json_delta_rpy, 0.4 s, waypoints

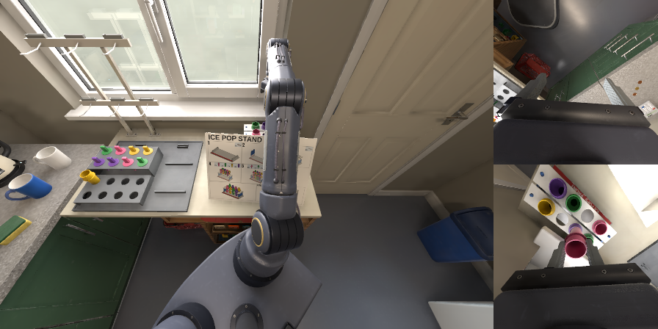R 439 -621 242, 0 0 -100, 0 100 0, 37. L 343 463 322, 0 0 -100, 0 100 0, 110. Base. Head -45 53. Camera 25 -53 688, 43 -43 -80, -70 -71 0

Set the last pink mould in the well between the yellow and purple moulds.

{"right": {"position": {"x": -22.9, "y": -43.7, "z": -27.5}, "rotation": {"roll": 0.6, "pitch": -0.3, "yaw": 0.2}, "grip": 0.00}, "left": {"position": {"x": -0.1, "y": -0.6, "z": 0.3}}, "base": {"forward": -0.2, "left": -0.2, "turn_left": 0.0}, "head": {"pan": 0.1, "tilt": 0.0}}
